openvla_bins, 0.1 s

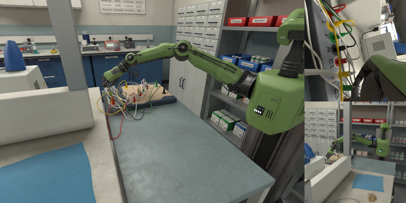R -271 -88 927, -50 57 65, -64 26 -72, 0, tips 18 35 106, 19 53 108, 7 44 69, -10 41 62. Base. Camera 411, 1 -89 -45

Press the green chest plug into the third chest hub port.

128 128 128 128 128 128 0 128 128 128 128 127 128 128 128 128 128 128 128 128 128 128
